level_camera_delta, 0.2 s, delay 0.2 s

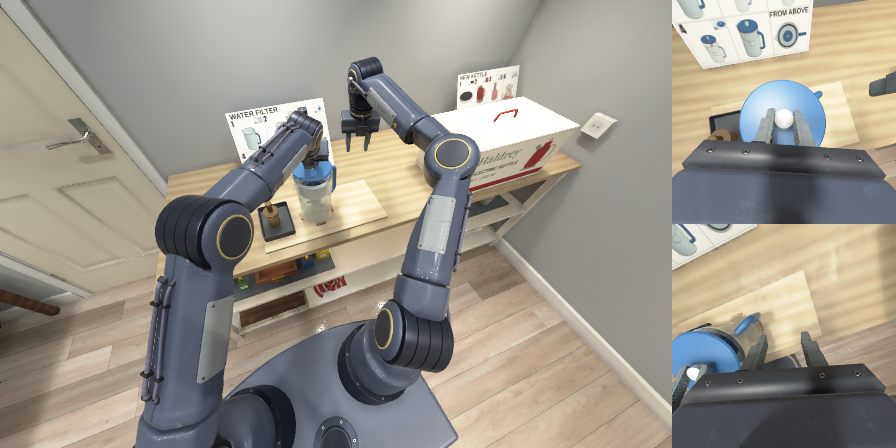R 70 437 664, -1 99 14, 100 0 7, 48. L -81 452 603, -4 81 59, 100 0 6, 25. Camera 715, 0 79 61, 100 0 0

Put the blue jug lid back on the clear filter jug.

R499500499 L500504501500500500475
